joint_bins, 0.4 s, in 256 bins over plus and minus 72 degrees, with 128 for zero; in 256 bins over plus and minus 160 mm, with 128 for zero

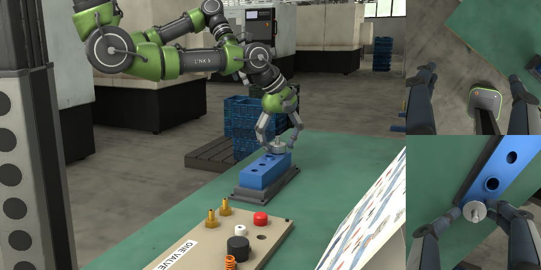R joints -18 9 81 -8 -50 -168, 571 -76 87, 0 0 -100, -99 -15 0, 45, tips 0 -32 145, 12 31 147, -12 31 147. L joints 12 -4 116 40 -95 84, 507 237 219, 37 7 -93, 8 -100 -4, 126, tips 0 75 145, 12 -74 147, -12 -74 147. Torso joints 831. Base. Camera 376 -1107 397, 0 97 -26, 100 -1 -3

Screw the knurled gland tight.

127 128 128 125 127 133 70 128 133 128 128 124 128 128 123 128 128 128 128 128 128 128 255 128 128 128 128 128 128 128 128 128 128 128 128 128
